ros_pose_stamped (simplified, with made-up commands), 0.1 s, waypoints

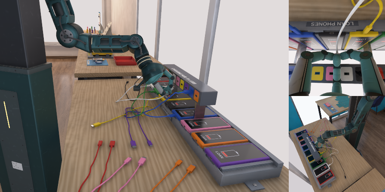R 179 -499 105, 35 -65 -68, 93 12 36, 9, tips 0 -14 137, 14 8 138, 8 -5 128. Base. Camera -693 -624 412, 90 25 -36, 28 -96 4
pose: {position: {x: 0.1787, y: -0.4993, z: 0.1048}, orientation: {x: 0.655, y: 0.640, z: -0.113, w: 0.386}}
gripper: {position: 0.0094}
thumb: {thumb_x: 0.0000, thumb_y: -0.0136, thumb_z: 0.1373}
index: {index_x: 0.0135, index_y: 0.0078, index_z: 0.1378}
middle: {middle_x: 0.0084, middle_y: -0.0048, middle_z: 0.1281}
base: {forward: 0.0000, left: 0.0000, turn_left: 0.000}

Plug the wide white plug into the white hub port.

pose: {position: {x: 0.1787, y: -0.4992, z: 0.1050}, orientation: {x: 0.655, y: 0.643, z: -0.107, w: 0.382}}
gripper: {position: 0.0000}
thumb: {thumb_x: 0.0010, thumb_y: 0.0003, thumb_z: 0.1263}
index: {index_x: -0.0025, index_y: -0.0082, index_z: 0.1208}
middle: {middle_x: -0.0006, middle_y: 0.0022, middle_z: 0.1381}
